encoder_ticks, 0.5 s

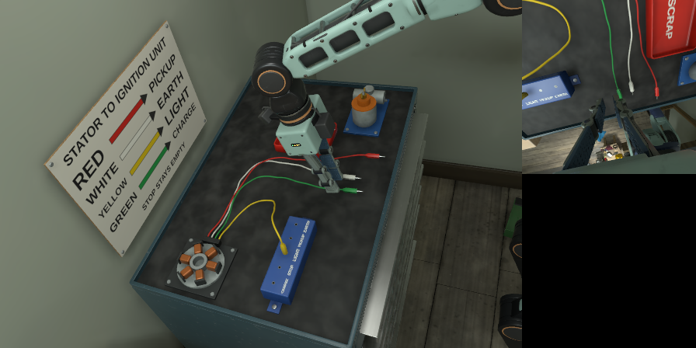R joints -30 48 -9 66 9 81 15, 525 247 1036, -25 -6 -97, 11 -99 4, 20. Torso joints 424. Camera 264 782 1742, 43 -53 -74, -88 -43 -20
1709,2590,1950,2804,2147,2970,2214,20,424

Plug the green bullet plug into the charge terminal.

1781,2751,1979,2591,2166,3179,2149,21,424
